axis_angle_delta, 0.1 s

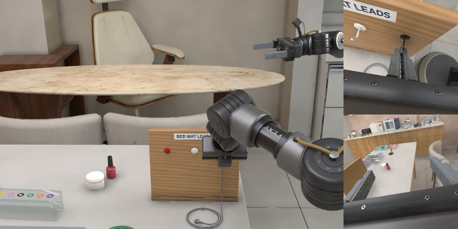R 517 -298 340, 91 41 -7, 41 -91 5, 110. L 578 183 147, 15 -67 -72, -98 -21 0, 4. Camera 426 1215 679, 25 -90 -36, -96 -26 -2

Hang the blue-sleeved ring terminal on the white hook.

right position: 0.0 0.0 0.0; rotation: 0.14 0.33 -0.93 0.1
left position: -0.1 0.4 0.3; rotation: 0.97 0.22 0.00 6.6; gripper: 0.0
